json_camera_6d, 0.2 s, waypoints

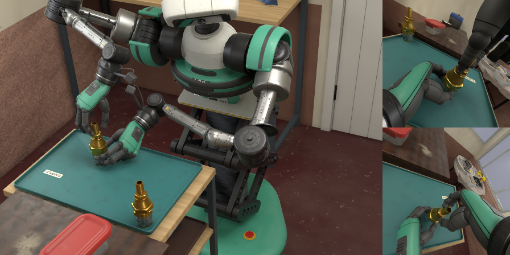R -271 1 1594, 5 82 58, -80 38 -46, 28, tips 15 25 125, 24 68 125, 6 69 125, -10 40 64, -21 39 59. L -263 78 1644, -83 49 26, -9 -57 82, 33, tips 15 -24 124, 23 -72 125, 6 -71 125, -10 -43 56, -22 -42 51. Base. Camera 1019, -6 -82 -57
{"right": {"position": [-0.271, 0.001, 1.594], "rotation": [0.593, 0.439, -0.675, -0.804, 0.377, -0.460], "gripper": 0.028, "thumb": [0.015, 0.025, 0.125], "index": [0.024, 0.068, 0.125], "middle": [0.006, 0.069, 0.125], "ring": [-0.010, 0.040, 0.064], "little": [-0.021, 0.039, 0.059]}, "left": {"position": [-0.263, 0.078, 1.644], "rotation": [-0.546, -0.659, -0.517, -0.086, -0.570, 0.817], "gripper": 0.033, "thumb": [0.015, -0.024, 0.124], "index": [0.023, -0.072, 0.125], "middle": [0.006, -0.071, 0.125], "ring": [-0.010, -0.043, 0.056], "little": [-0.022, -0.042, 0.051]}, "base": [0.000, 0.000, 0.000]}

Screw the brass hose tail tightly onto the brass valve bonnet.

{"right": {"position": [-0.272, 0.001, 1.594], "rotation": [0.911, 0.196, -0.362, -0.408, 0.549, -0.729], "gripper": 0.029, "thumb": [0.015, 0.025, 0.125], "index": [0.024, 0.068, 0.125], "middle": [0.006, 0.069, 0.125], "ring": [-0.010, 0.040, 0.065], "little": [-0.021, 0.039, 0.058]}, "left": {"position": [-0.264, 0.077, 1.644], "rotation": [-0.548, -0.661, -0.512, -0.086, -0.564, 0.821], "gripper": 0.018, "thumb": [0.014, -0.040, 0.120], "index": [0.023, -0.062, 0.123], "middle": [0.006, -0.064, 0.122], "ring": [-0.011, -0.044, 0.055], "little": [-0.021, -0.041, 0.052]}, "base": [0.000, 0.000, 0.000]}
